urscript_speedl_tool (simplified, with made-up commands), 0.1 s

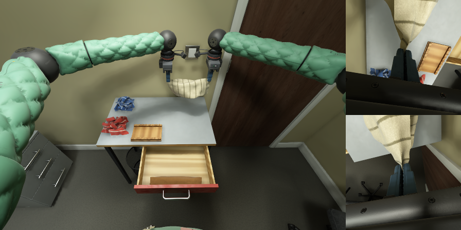R 207 446 711, 0 100 0, 0 0 100, 3. L -27 450 709, 0 100 1, 0 1 -100, 2. Base. Head 0 46. Camera 1514, 0 73 69, 100 0 0

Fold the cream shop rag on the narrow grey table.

right: speedl(in_tool([0.000, 0.000, 0.000, 0.00, 0.00, 0.00]), a=5)
right: rq_move(249)
left: speedl(in_tool([0.000, 0.000, 0.000, 0.00, 0.00, 0.00]), a=5)
left: rq_move(250)
set_base([0.000, 0.000, 0.00])
set_head([0.00, 0.00])
